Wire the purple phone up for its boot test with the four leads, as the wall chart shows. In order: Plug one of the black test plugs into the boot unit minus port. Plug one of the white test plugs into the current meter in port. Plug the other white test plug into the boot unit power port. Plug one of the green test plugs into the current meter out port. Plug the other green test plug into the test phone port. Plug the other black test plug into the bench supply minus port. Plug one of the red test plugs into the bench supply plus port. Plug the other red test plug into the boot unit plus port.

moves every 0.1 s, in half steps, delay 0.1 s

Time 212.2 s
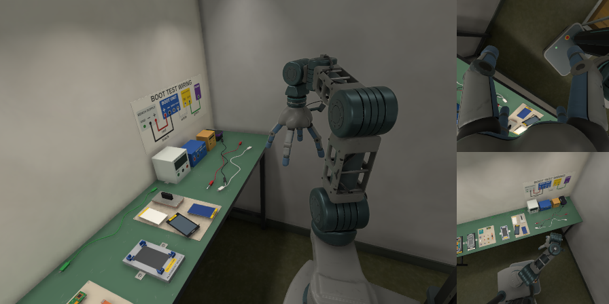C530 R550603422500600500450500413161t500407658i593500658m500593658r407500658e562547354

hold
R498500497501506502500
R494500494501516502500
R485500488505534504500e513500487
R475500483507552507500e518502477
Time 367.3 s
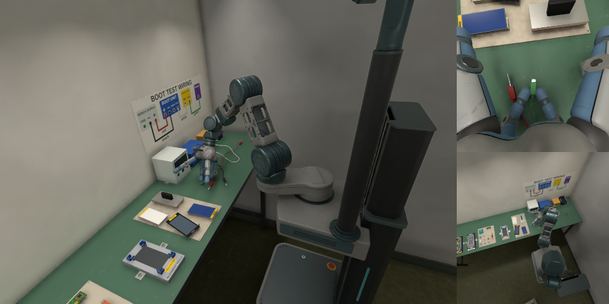C530 R457656461472585455472538588128t500374636i626500636m500521660r480500660e512556454

R499494498
R499484498
R500470500
R501464502
R501472502
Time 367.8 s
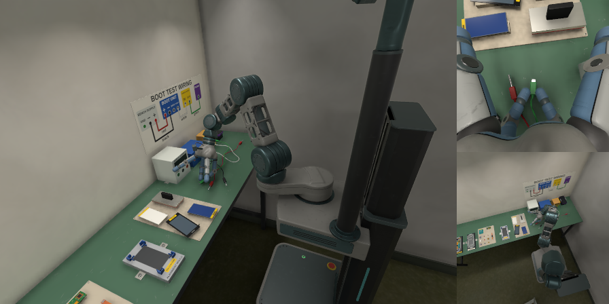C530 R457652460472585455472537588128t500374636i626500636m500521660r480500660e514555452

R500486500
R500496500
R500498500
hold
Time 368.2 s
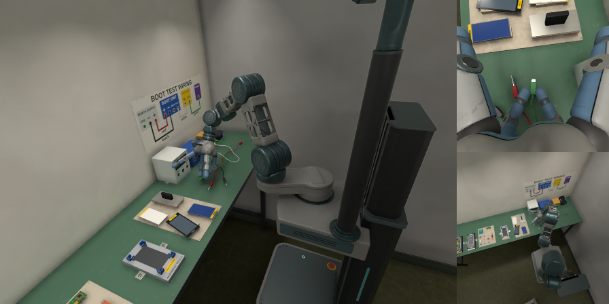C530 R457649460472585455472537588128t500374636i626500636m500521660r480500660e514554452

hold
hold
R503500498500494500500
R511500495501488502500
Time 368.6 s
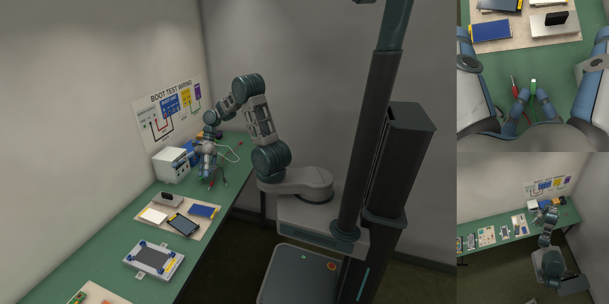C530 R457649460472585455472538588128t500374636i626500636m500521660r480500660e514554452

R523502495503478501500
R533502493503470501500
R540504489503462501500
R541506486503460501500
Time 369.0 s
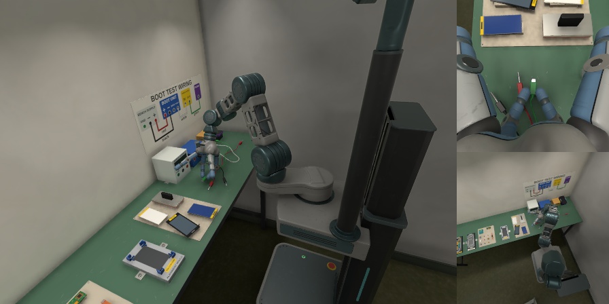C530 R461650459478585453459536584128t500374636i626500636m500521660r480500660e515554452

R530512488503472501500
R515516493502486499500
R505514497
R499508498
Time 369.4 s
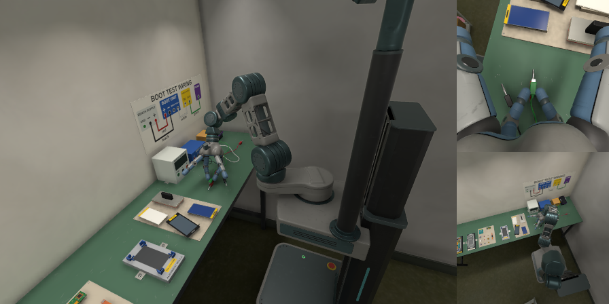C530 R468652457488586451442534574128t500374636i626500636m500521660r480500660e514554452

hold
hold
hold
Rm500508500r492500500
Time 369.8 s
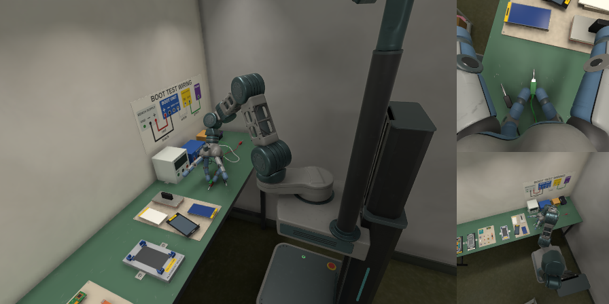C530 R468653457488586451442534574128t500374636i626500636m500521660r480500660e514554452

Rm500506499r494500499
Rm500506499r494500499
hold
Rm500500499r499500499
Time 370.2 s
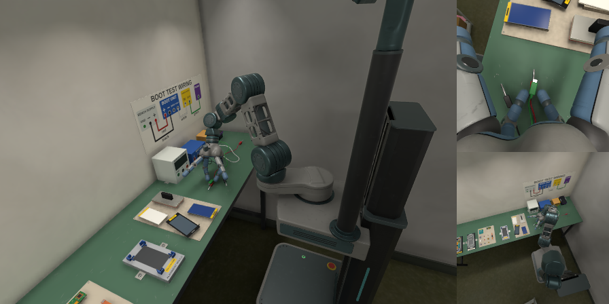C530 R468653457488586451443534574134t500374636i626500636m500527658r473500659e514554452

Rr500500499
Rr501500499
Rm500500499
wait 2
R501496502498502501500
R503492505494506502500
R507496515485514502500
R508504521477522505500
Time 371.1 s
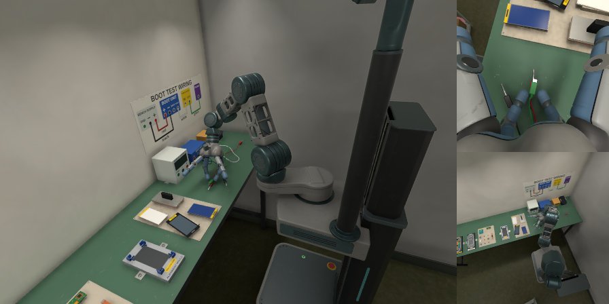C530 R468652457486585449445536575134t500374636i626500636m500526657r474500658e515555455

R508514523475524506500
R509518518478520507500
R505516508486512504500
R502510503
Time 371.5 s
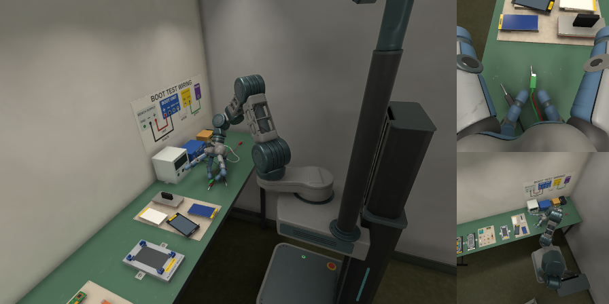C530 R469654461475576440454545576134t500374636i626500636m500526657r474500658e517558465

hold
hold
hold
Rm500494501r506500501
hold
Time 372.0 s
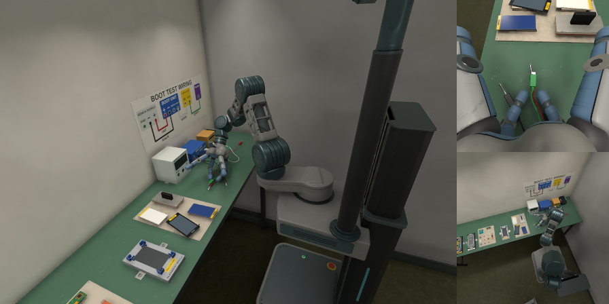C530 R469655461474574438455547576134t500374636i626500636m500526657r474500658e517559467

Rm500494501r506500501
Rm500493500r508500499
Rm500492499r509500498
Rm500491498r510500497
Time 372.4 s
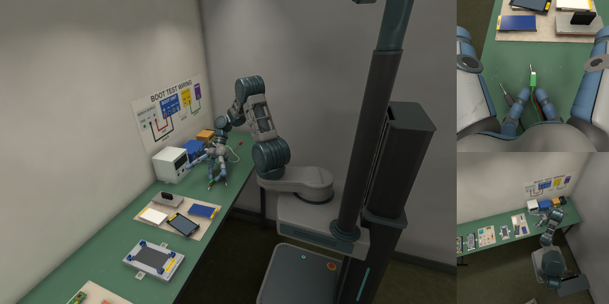C530 R469655461474574438455547576126t500374636i626500636m500518658r482500659e517559467

Rm500490497r510500497
Rm500490497r510500496
Rm500489496r511500496
hold
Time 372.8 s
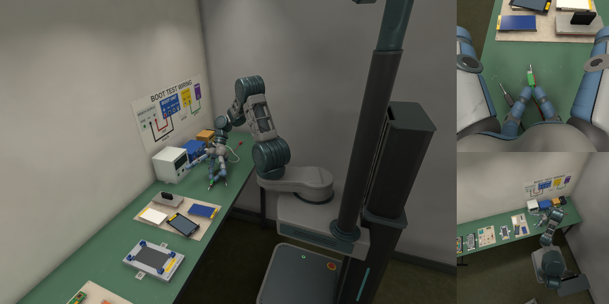C530 R469655461474574438455547576121t500374636i626500636m500514658r487500658e517559467

hold
R500494500
R500486500
R500474500
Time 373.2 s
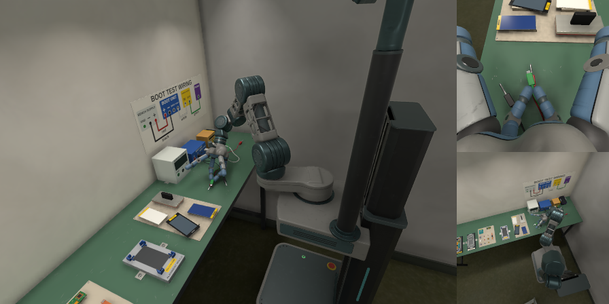C530 R469654461474574438455547576121t500374636i626500636m500513659r487500659e517558467

R500468500
R500474500
R500486500
hold
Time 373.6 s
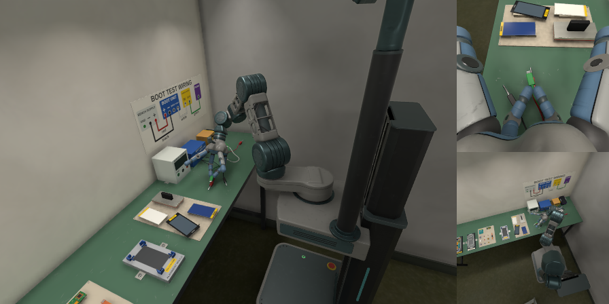C530 R469649461474574439455547576121t500374636i626500636m500513659r487500659e518557465

R500498500
hold
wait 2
R501494509500506500500
R503484519498516501500
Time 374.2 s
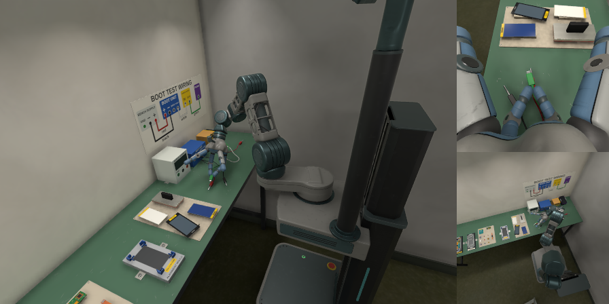C530 R469649461474574438455547576121t500374636i626500636m500513659r487500659e519556465

R507474538498528501500
R509468556497540499500
R509466570497550499500
R511468581498556501500
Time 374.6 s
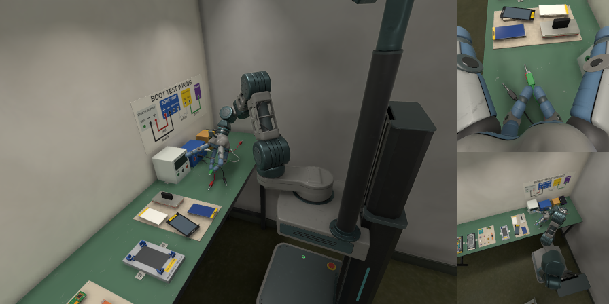C530 R470644469463574444470548583121t500374636i626500636m500513659r487500659e523555465

R513474584497556502500
R512480587497556502500
R513484591497558502500
R516488592498558501500
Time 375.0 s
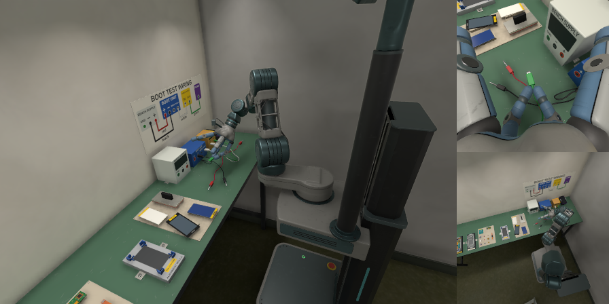C530 R472638487443572461504550587121t500374636i626500636m500513659r487500659e531552465

R517490594499558503500
R517492594499556503500e511502491
R519494597499556503500
R518494600499556503500
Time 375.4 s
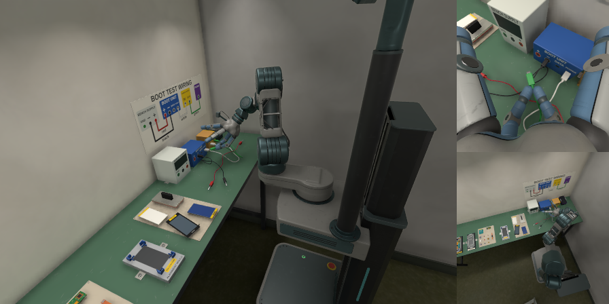C530 R475636507431571487539551577121t500374636i626500636m500513659r487500659e535552465

R523498606501556502500
R525500610501556502500
R526504609501552502500
R526506609501546502500
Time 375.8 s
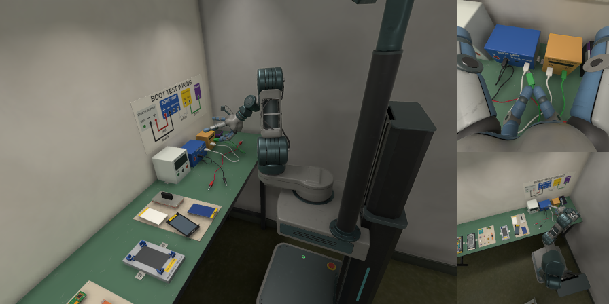C530 R480635533431570518567553552121t500374636i626500636m500513659r487500659e536553467

R529514609501542502500
R528520608503538501500
R528534603503532501500
R522546595503526501500
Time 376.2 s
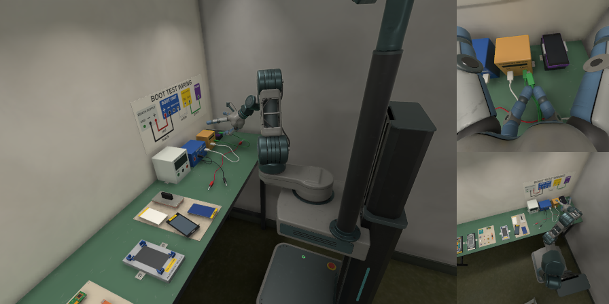C530 R487639556438569537579554530121t500374636i626500636m500513659r487500659e537557477

R514552574503518501500
R505546549503510501500
R497532525
R495516510
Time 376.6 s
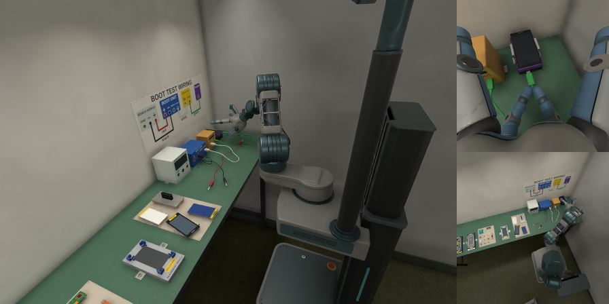C530 R490648570442568545581554521121t500374636i626500636m500513659r487500659e537563486

hold
hold
hold
hold
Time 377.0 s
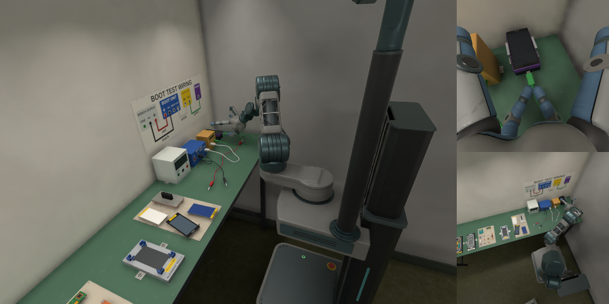C530 R489649571442568545581554522121t500374636i626500636m500513659r487500659e537563487

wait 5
R495500503497502499500
R490500506
R492500505497502499500
R497500502
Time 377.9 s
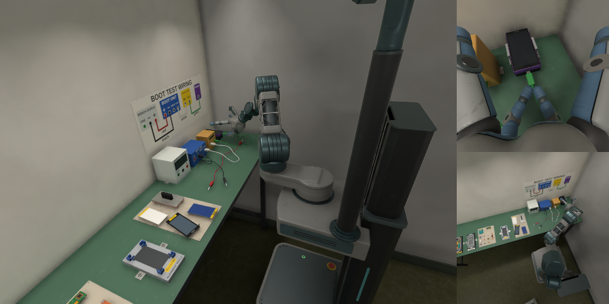C530 R488649571443569544581554521121t500374636i626500636m500513659r487500659e536563487

R498502501
hold
hold
R497500499
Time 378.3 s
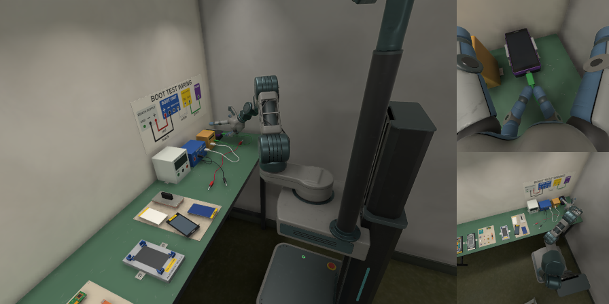C530 R487650572443569544582554520121t500374636i626500636m500513659r487500659e536564487

R496500500
R494500502
hold
hold
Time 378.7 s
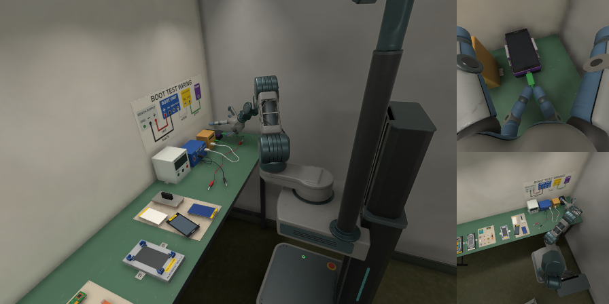C530 R487650572443569544582554520121t500374636i626500636m500513659r487500659e535564487

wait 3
R497498502500490500500
R496498505500480500500
R495498508501474502500
R492498505501472502500
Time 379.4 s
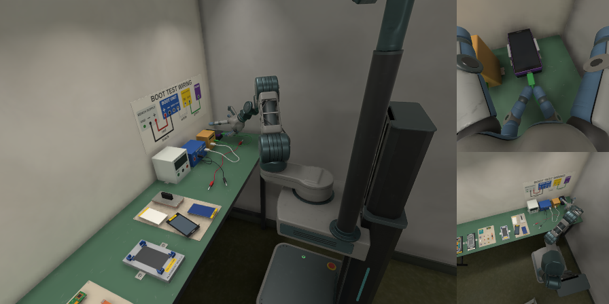C530 R487649572440570539580554527121t500374636i626500636m500513659r487500659e538566492

R492498505501472502500
R490500506500474500500
R489500505500484500500
R484500501
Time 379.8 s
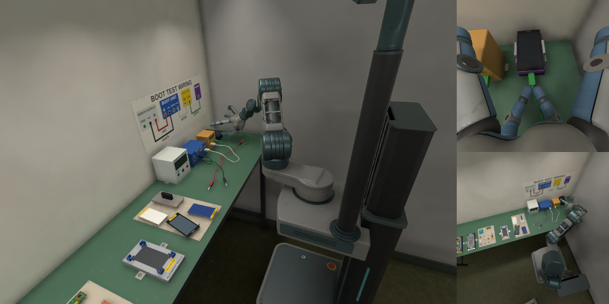C530 R486649573434570529575554539121t500374636i626500636m500514659r487500659e541568497

R480498498
R482500502
R483498504
R481498503
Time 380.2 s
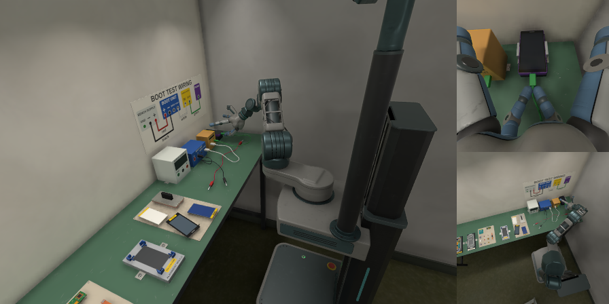C530 R485649573434570527574554541121t500374636i626500636m500514659r487500659e540569498

R481498503
R481498503
hold
R482498505
hold
R482498505502498503500
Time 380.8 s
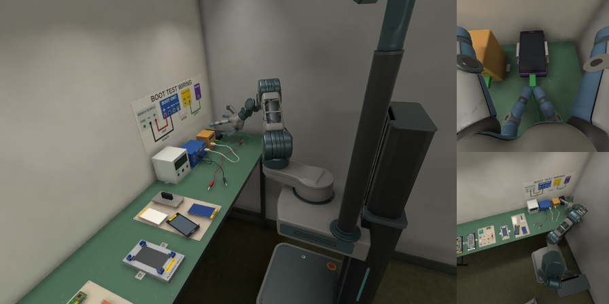C530 R485649573434570527574554540122t500374636i626500636m500514659r486500659e540569498

hold
hold
R489500502501500502500
R498500501500500500500
R500500500
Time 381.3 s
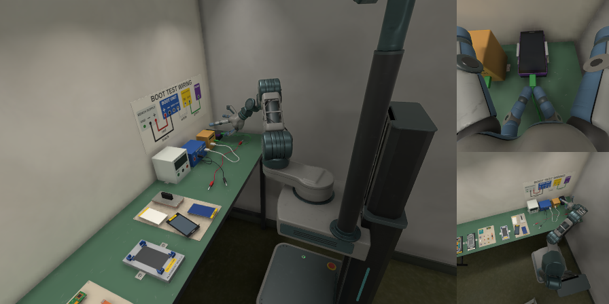C530 R485649573434570527574554540122t500374636i626500636m500514659r486500659e540569498

R502500499
hold
hold
R500500500m500507500r493500500
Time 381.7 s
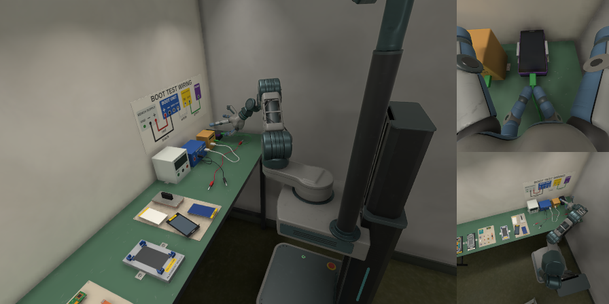C530 R485649573434570527574554540121t500374636i626500636m500514659r487500659e541569498

hold
hold
Rm500506500r494500500
Rm500506499r493500499
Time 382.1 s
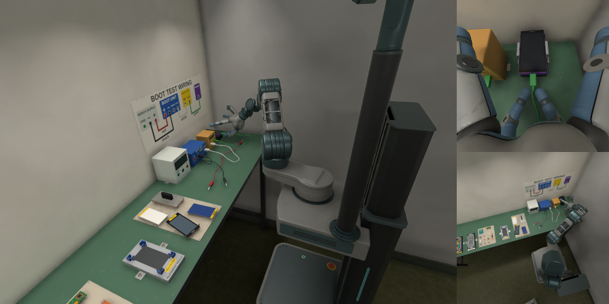C530 R485649573434570527574554541128t500374636i626500636m500520659r481500659e541569498

R500500500m500505499
hold
hold
hold
R503490493500498500500
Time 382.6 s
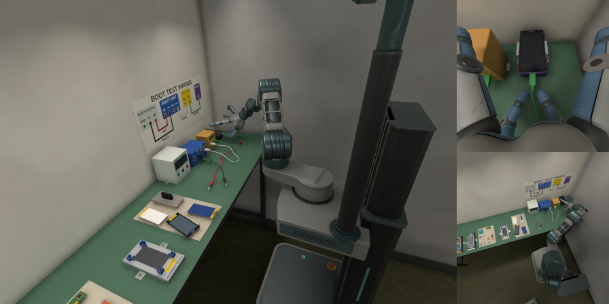C530 R486649573434570527574554540133t500374636i626500636m500526658r474500658e541569498

R506480487500492500500
R510472467500480500500
R512472448500466500500
R512476429500454500500
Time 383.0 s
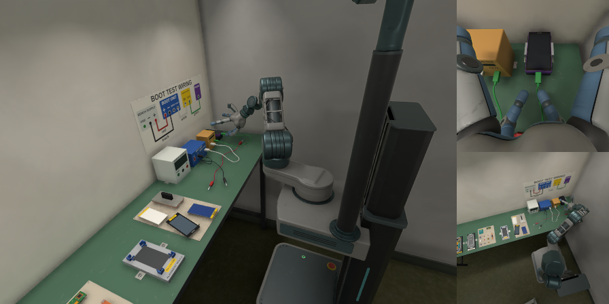C530 R487645566431570518568554550133t500374636i626500636m500526658r474500658e544567497

R508482419500448500500
R503490415500446500500
R500494415500444500500e506510510
R496498412500444500500
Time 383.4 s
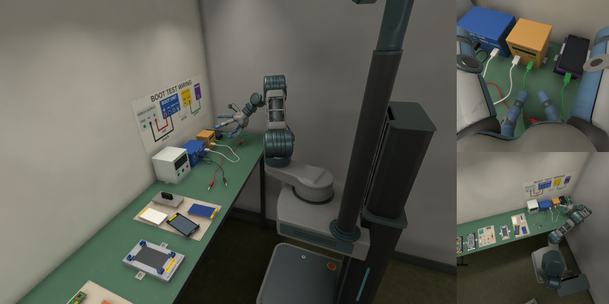C530 R488642548429570493545553572133t500374636i626500636m500526658r474500658e546566498

R496500412500444500500
R494500412500444500500e495500518
R494502412500444500500e493494519
R494504412500444500500e492490517
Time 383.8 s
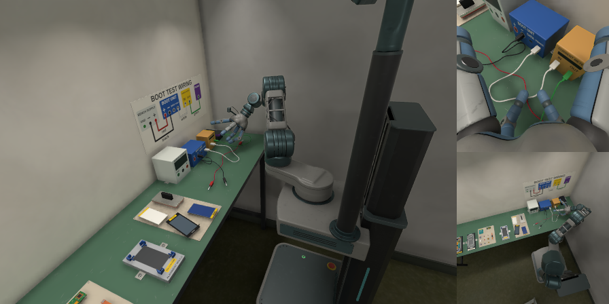C530 R488642530437571467514552584133t500374636i626500636m500526658r474500658e545566500

R491504411500444500500e487490513
R490504409498444501500e478496507
R490504409498446501500e471498502
R487506409500446500500e463500495
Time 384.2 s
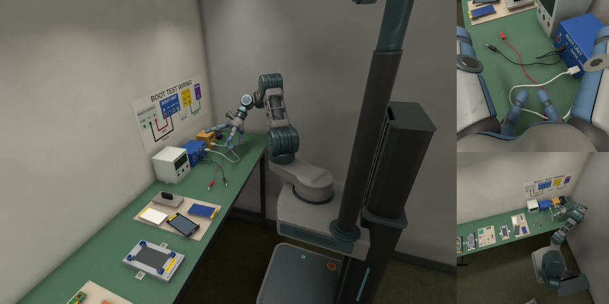C530 R486643510455570445480552583133t500374636i626500636m500526658r474500658e541564501

R487508409500446500500e456500487
R489508408500446500500
R488508406500446500500
R488510403500446500500
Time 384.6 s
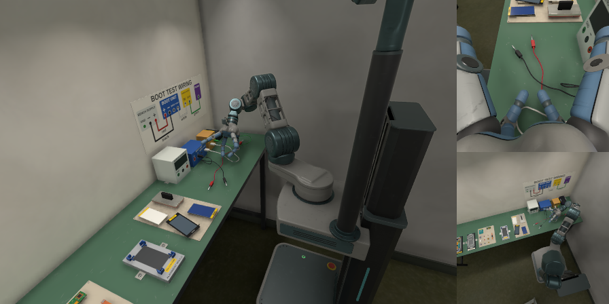C530 R485644493475571434453551572133t500374636i626500636m500526658r474500658e534564498

R486512400498446501500
R488516399498446501500
R489518400501450502500
R493518419501460502500
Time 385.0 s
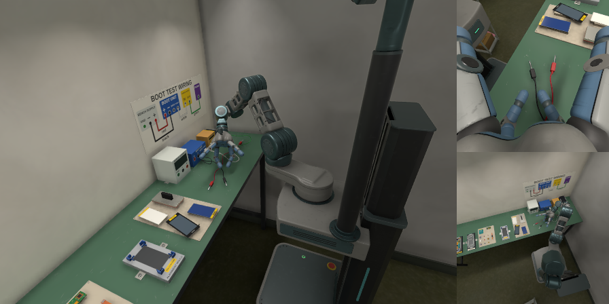C530 R483647472502570429428551548133t500374636i626500636m500526658r474500658e522563490

R497514440500474500500
R500512469500486500500
R499508487
hold
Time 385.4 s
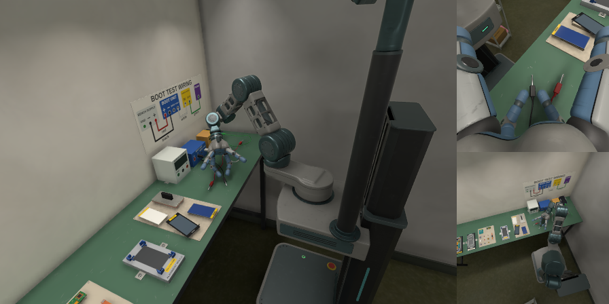C530 R483650462514571430421550535133t500374636i626500636m500526658r474500658e515561483

hold
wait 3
R500506500500498500500
R497514499500496500500
R497526499501496497500
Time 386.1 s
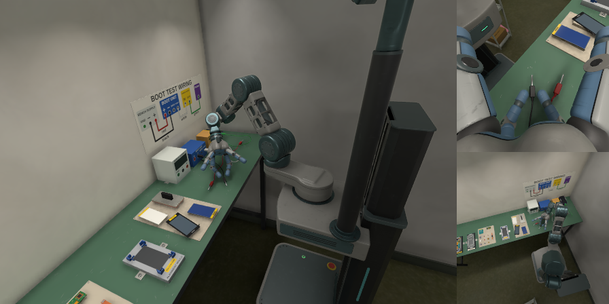C530 R483651462514571431420550534133t500374636i626500636m500526658r474500658e514562483

R499530498502496499500
R500524500
R500512500
Rm500501500r499500500
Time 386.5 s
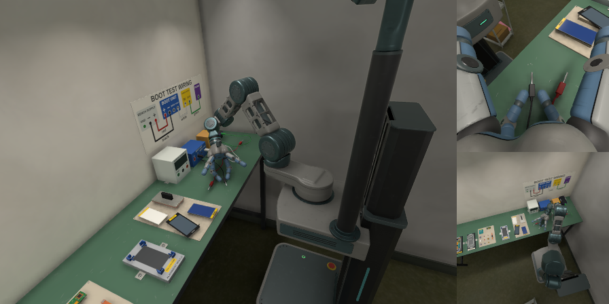C530 R482656461516571431420550533132t500374636i626500636m500525657r475500657e512564484

Rm500503500r497500500
R500502500m500505501r495500501
Rm500507501r494500501
Rm500509502r492500502
